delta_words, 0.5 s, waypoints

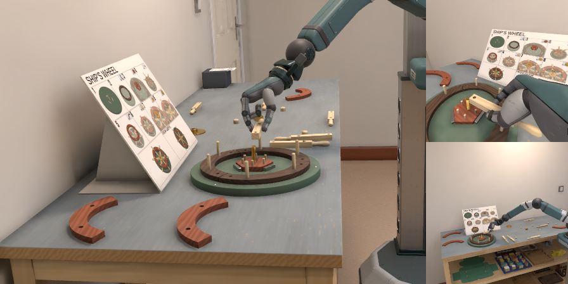R 85 324 1360, -7 81 -58, -100 -4 6, 6, tips 16 31 124, 16 60 125, 6 45 62. Base. Camera 417, -2 25 97, 100 7 0

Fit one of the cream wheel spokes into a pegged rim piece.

R left 2 down 8 near 1 tipnear 3 cw 3 tipright 2 close 6t502509498i501491497m500500500 B500500500
